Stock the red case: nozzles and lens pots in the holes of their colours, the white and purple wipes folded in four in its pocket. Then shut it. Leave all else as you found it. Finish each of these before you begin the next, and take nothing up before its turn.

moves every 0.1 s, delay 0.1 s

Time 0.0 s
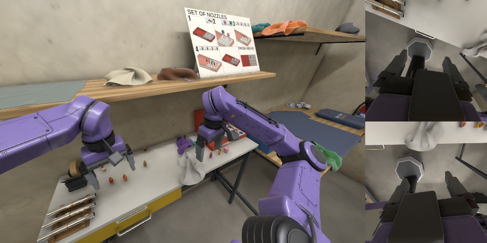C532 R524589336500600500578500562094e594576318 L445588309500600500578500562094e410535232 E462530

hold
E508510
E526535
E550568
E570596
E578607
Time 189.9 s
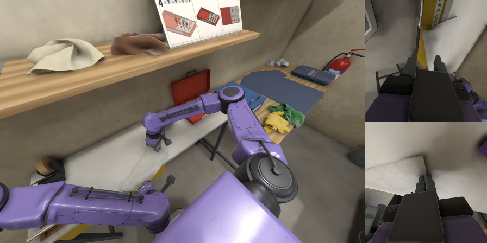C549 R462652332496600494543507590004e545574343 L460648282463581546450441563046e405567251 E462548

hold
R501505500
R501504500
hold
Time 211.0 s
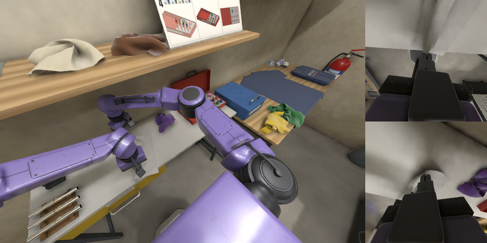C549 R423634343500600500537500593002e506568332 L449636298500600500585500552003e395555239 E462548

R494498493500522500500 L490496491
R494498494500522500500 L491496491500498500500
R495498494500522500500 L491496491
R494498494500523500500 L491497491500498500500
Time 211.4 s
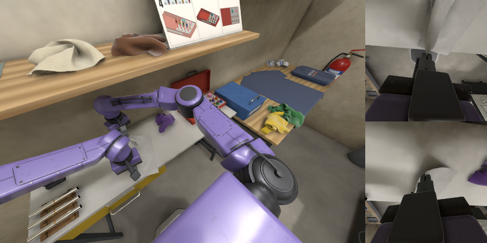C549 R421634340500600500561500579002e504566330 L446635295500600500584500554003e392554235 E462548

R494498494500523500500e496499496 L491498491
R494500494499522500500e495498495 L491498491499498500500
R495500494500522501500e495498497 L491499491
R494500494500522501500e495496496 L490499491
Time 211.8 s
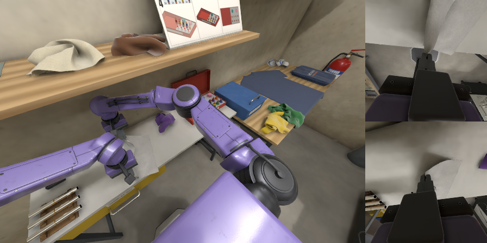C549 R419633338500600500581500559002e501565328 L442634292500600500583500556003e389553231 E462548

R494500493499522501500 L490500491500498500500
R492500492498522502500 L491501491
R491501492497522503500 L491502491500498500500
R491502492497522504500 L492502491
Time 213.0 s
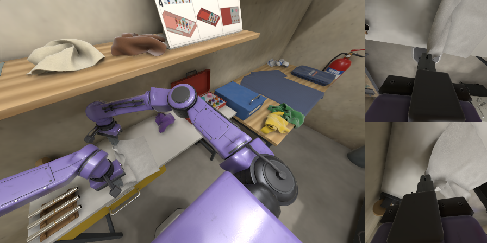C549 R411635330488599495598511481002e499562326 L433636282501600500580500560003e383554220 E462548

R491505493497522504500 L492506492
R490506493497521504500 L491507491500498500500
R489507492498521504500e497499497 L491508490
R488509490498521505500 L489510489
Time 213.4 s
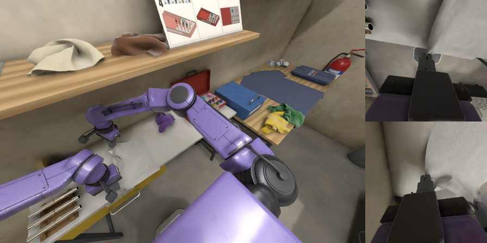C549 R407637327482598495588514455002e498561325 L430638279501600500579500562003e381555217 E462548

R487511489499521506500 L489513488
R487513490500520506500 L489513489
R488511491500518506500 L490513490
R491509493500514504500 L492510492
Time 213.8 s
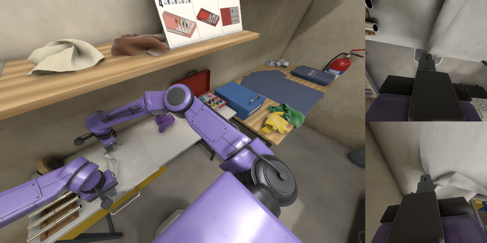C549 R403641324475597499573518434002e496561323 L426643275501600500578499562003e380557212 E462548

R494506495500510503500 L495507494
R497504497500506502500
L499501499
hold
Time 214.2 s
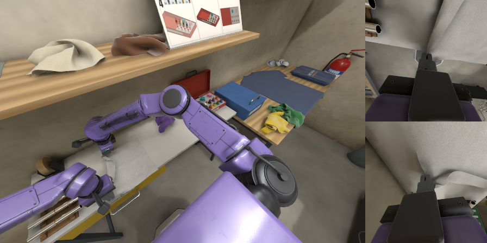C549 R400644322471596503562521424002e494560321 L424646273501600500578499562003e379558210 E462548

hold
hold
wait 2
R499502500500500499500 L500501500
R497506499 L499503499
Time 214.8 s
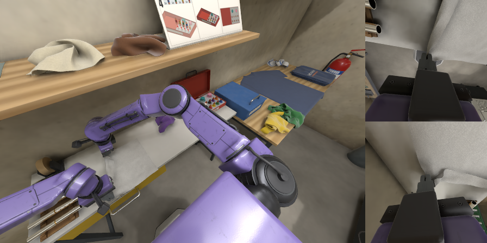C549 R400644322471596503561521424002e494559321 L424646273501600500578499563003e379558210 E462548

R495510498499500499500 L498506498500500501500
R493513497499500499500e493517497 L497507498
R493513498499500499500e492517496 L497507498
R493512498499500499500 L498506498
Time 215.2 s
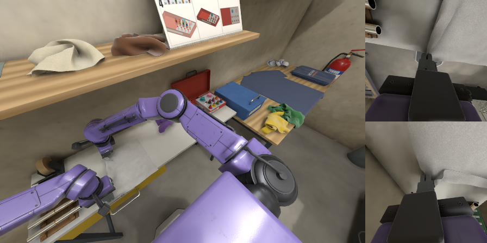C549 R398648321472596502562519424002e492563319 L423648273500600500578500562003e379558210 E462548

R495509499499500499500 L498505498
R496507499499500499514 L499504498
R497503500500500499507
R498502501
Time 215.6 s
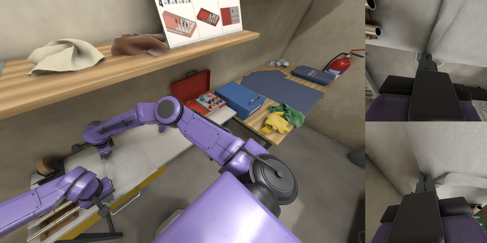C549 R396651321474596500562517423015e489567318 L422649272500600500578500562003e378559210 E462548

R499500501500500500500
R500500500
R498499498500500501500
R495499496
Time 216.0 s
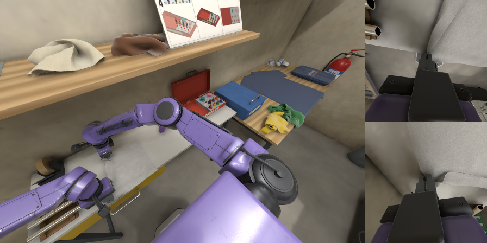C549 R396651321474597500562517423008e489568317 L422649272500600500578500562003e378559210 E462548

R492500493499499502500
R491500491499499503500
R490500491499499504500
R489499490
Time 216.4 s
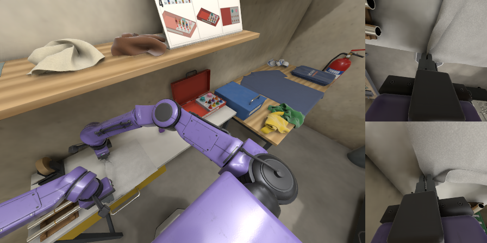C549 R393651318471596499562518424008e488569316 L422649272500600500578500562003e378559210 E462548

R489500490499500503500
R489500490499500503500
R490500491499500503500
R491499492499499503500
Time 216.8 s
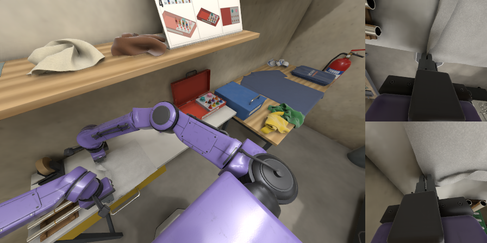C549 R389651315468595498562519424008e486570314 L422649272500600500578500562003e378559210 E462548

R493499493
R494499496500500502500
R497500497500500501500
hold
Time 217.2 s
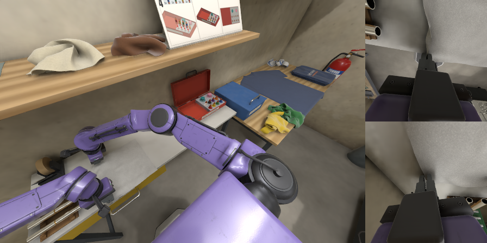C549 R387651313466594497562520424008e485571312 L422649272500600500578500562003e378559210 E462548

hold
hold
hold
R500496501500498500500
R500492501501496500505
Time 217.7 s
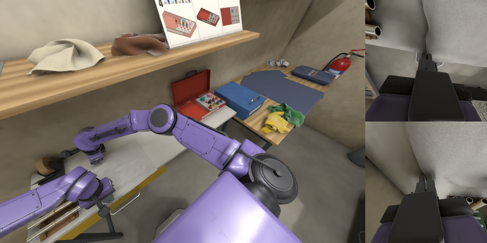C549 R387651312465594497562521424008e485571312 L422649272500600500578500562003e378559210 E462548

R501487500502492500500
R502487499503489499500e503498504
R502489499505486499500
R502494499507484499507
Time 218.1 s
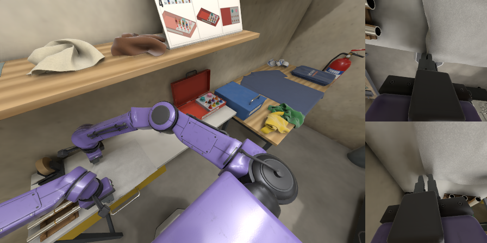C549 R387647312466594496569522431013e485569313 L422649272500600500578500562003e378559210 E462548

R502495498508483499500
R502496497508483499504
R502496497508483499500
R502497497509483499505
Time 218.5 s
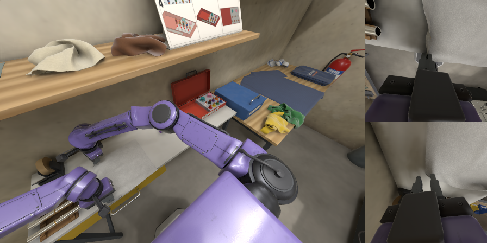C549 R388645312468595498582527449024e486569313 L422650272500600500578500562003e378559210 E462548

R502496498509483499500
R502496497509483499504
R502496498508484499500
R502497498507486499500e501501502
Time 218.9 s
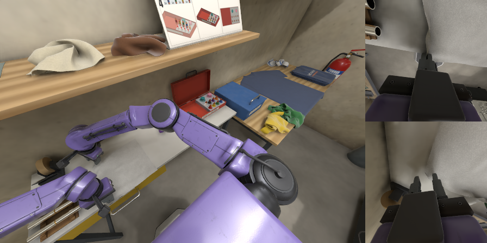C549 R388644311469595502591531471033e486567313 L422650272500600500578500562003e378559210 E462548

R502498498505489499500
R501499499504492499500
R501499499
R500499500501498500504
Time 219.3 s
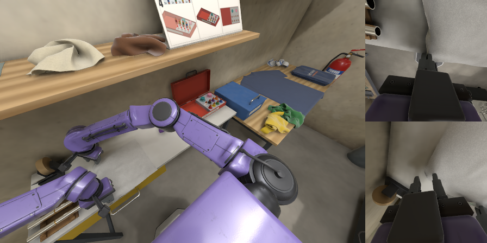C549 R389643310469595504594531486033e486567313 L422649272500600500578500562003e378559210 E462548

hold
R500500500
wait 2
R499502499500498499497
R498504498500496499496
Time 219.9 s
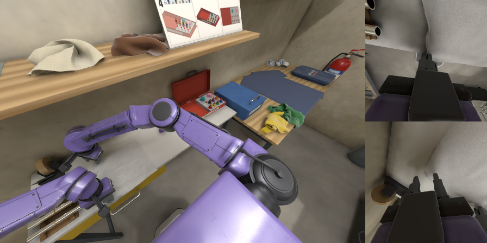C549 R389643310469595504594531486037e486566313 L422649272500600500578500562003e378559210 E462548

R495508496500492498500
R494510496500490498500
R494512496500490498500
R495512497500492498500
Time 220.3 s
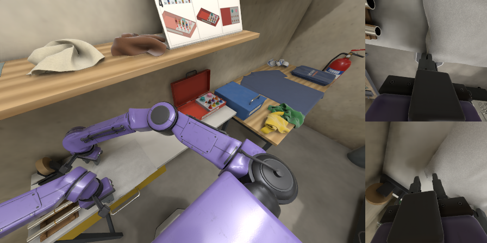C549 R387645309471596502596529494033e484570311 L422649272500600500578500562003e378559210 E462548

R498512498
R499511499
R500509500
R500506500
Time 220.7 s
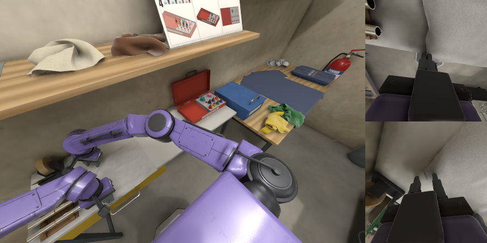C549 R386650308473596500596527501033e482574309 L422649272500600500578500562003e378559210 E462548

hold
R500501500500500500489
R499501500
R497502500500500500481
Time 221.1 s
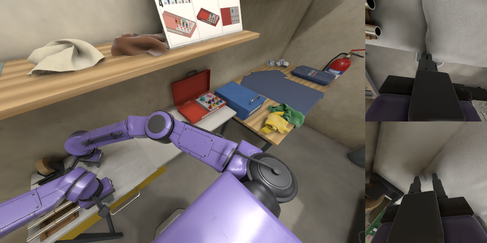C549 R386651308473596500596527501031e482575308 L422649272500600500578500562003e378559210 E462548

R497502499
R497502500500500500495
R497501500
R498501500500500500497
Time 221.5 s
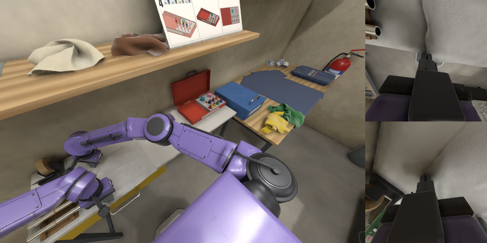C549 R385652308473596500596527501004e481576307 L422649272500600500578500562003e378559210 E462548

hold
R499501500500500500505
hold
R499500500500500500495
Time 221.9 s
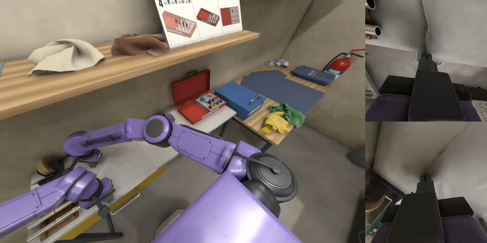C549 R385652308473596500596527501004e480577306 L422649272500600500578500562003e378559210 E462548

R500500500
hold
hold
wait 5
R502495502500496500500 L502497502
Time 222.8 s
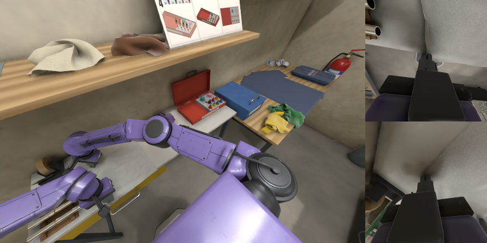C549 R384652308473596500596527501002e480577306 L422649272500600500578500562003e378559210 E462548

R505490504500492500500 L504493503
R508483508500487499500 L507487506500499500500
R512480510500484498500 L509484508
R514478512500482498500 L511484509
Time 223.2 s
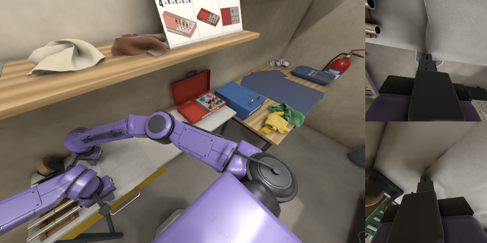C549 R386648310473596497596527511002e482576308 L424647273500600500578500563003e379558211 E462548

R516480514500482498500 L512485510499500500500
R517483515501483499500e516494520 L515487512498500501500
R519486517502484499500 L517488515498499502500
R521489518503485500500 L519490517498499503500
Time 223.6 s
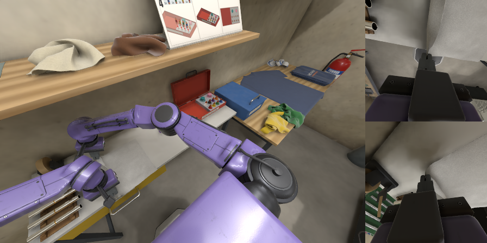C549 R392641315476597493591525532002e486572315 L428641277499600499578502563003e381556215 E462548

R522491519503485500500 L520491517498499503500
R522493518503485500500 L520492517497499503500
R522494518503485499500 L520494516497499503500
R522496519503485499500 L520496517498499503500
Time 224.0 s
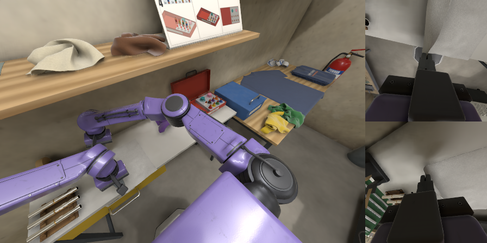C549 R399638322477597492584524549002e493569322 L435638283495600495577507564003e386553225 E462548

R522498519503485500500e519500516 L520498517498500503500
R522501519502485501500e522505517 L521500517497500504500
R522503519501485501500 L521502517496499504500
R522505519500485502500 L521505517496499505500
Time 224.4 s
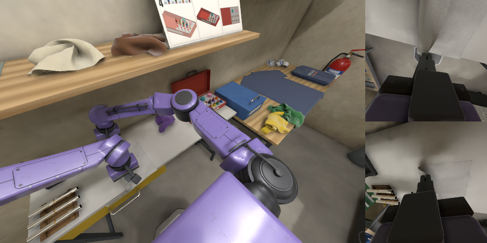C549 R407638329478597491573522565002e500569328 L442638289491599492576512564003e393552236 E462548

R522507518500485502500 L521507517497499505500
R521508517500486502500 L520508516497499505500
R520508517500486502500 L520508516497499504500
R520510517499486502500e517513509 L519510515497500504500e517505514
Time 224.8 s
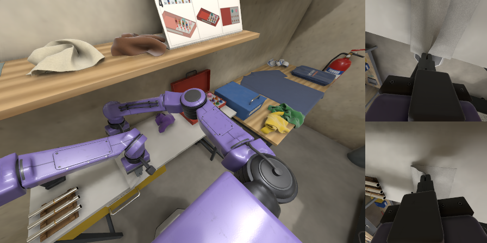C549 R414640335478597487560524577002e508571333 L450640295485598487574520564003e402554246 E462548

R519512517499485501500e516514508 L519512515497500504500e528512522
R518514516499486501500e513514506 L517513514497500504500e527513520
R515514513499488501500e508513504 L515513513497500504500
R512511509499491501500 L511511510498500503500
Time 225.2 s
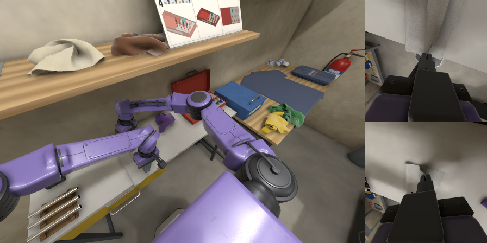C549 R421644341479596482545526586002e514575336 L456644301480596482573526563003e412557254 E462548

R508508506500493500500 L507508506
R504504503 L504504503499500501500
hold
hold
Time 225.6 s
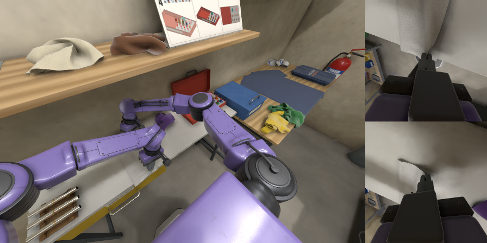C549 R424647343480596480538526589002e515578337 L459646303478596481572529563003e418560258 E462548

hold
L500500500
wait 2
R501502501500499500500 L501502500
R502503502 L502504501
R503506503500498500500 L503507502
